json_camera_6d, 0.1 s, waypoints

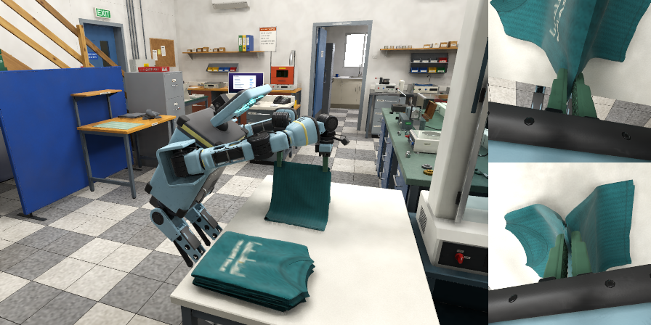R 363 28 1384, 5 95 30, -34 30 -89, 7. L 167 5 1455, 1 95 31, -35 30 -89, 8. Base. Camera 696, -1 -95 -32
{"right": {"position": [0.363, 0.028, 1.384], "rotation": [0.938, 0.059, -0.341, -0.342, 0.302, -0.890], "gripper": 0.007}, "left": {"position": [0.167, 0.005, 1.455], "rotation": [0.938, 0.096, -0.333, -0.346, 0.300, -0.889], "gripper": 0.008}, "base": [0.000, 0.000, 0.000]}

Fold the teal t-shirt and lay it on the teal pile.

{"right": {"position": [0.343, 0.018, 1.365], "rotation": [0.908, 0.091, -0.410, -0.418, 0.299, -0.858], "gripper": 0.000}, "left": {"position": [0.151, -0.007, 1.449], "rotation": [0.911, 0.117, -0.395, -0.411, 0.292, -0.863], "gripper": 0.000}, "base": [0.000, 0.000, 0.000]}
